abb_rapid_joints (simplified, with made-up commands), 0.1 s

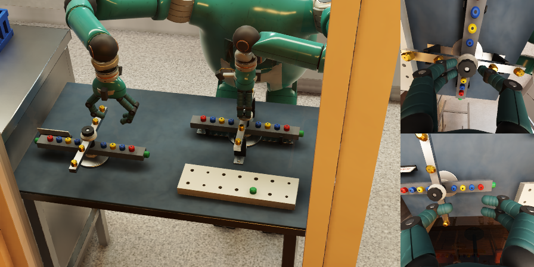R joints 124 83 -79 92 104 -96 -52, 548 -325 154, 1 -2 -100, 1 100 -2, 47, tips 0 -33 130, 12 31 131, -12 31 131. L joints 121 47 -67 117 -79 95 -76, 392 17 110, 0 -1 -100, -100 -9 0, 38, tips 0 29 146, 12 -26 147, -12 -26 146. Torso joints 342. Base. Camera 1830 212 1303, -73 -17 -66, -19 98 -4
T_ROB_R: MoveAbsJ [123.7,83.1,-79.3,91.6,103.8,-96.4,-52.3], v10, fine, tool0;
T_ROB_R: g_MoveTo 47.2;
T_ROB_R: Set_thumb [0.0,-33.1,129.7];
T_ROB_R: Set_index [11.5,31.2,130.8];
T_ROB_R: Set_middle [-11.5,31.1,130.9];
T_ROB_L: MoveAbsJ [121.4,46.8,-67.1,117.3,-79.0,95.2,-76.4], v10, fine, tool0;
T_ROB_L: g_MoveTo 38.0;
T_ROB_L: Set_thumb [0.0,28.6,145.7];
T_ROB_L: Set_index [11.5,-26.4,147.0];
T_ROB_L: Set_middle [-11.5,-26.5,146.4];
Set_torso [342.5];
Set_base [0.0,0.0,0.0];

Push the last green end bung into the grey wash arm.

T_ROB_R: MoveAbsJ [123.8,83.1,-79.3,91.6,103.8,-96.4,-52.3], v10, fine, tool0;
T_ROB_R: g_MoveTo 46.9;
T_ROB_R: Set_thumb [0.0,-32.6,129.9];
T_ROB_R: Set_index [11.5,31.1,130.8];
T_ROB_R: Set_middle [-11.5,31.0,130.9];
T_ROB_L: MoveAbsJ [122.9,47.1,-68.8,117.2,-78.4,93.9,-49.1], v80, fine, tool0;
T_ROB_L: g_MoveTo 37.8;
T_ROB_L: Set_thumb [0.0,28.7,145.7];
T_ROB_L: Set_index [11.5,-25.7,147.0];
T_ROB_L: Set_middle [-11.5,-26.6,146.3];
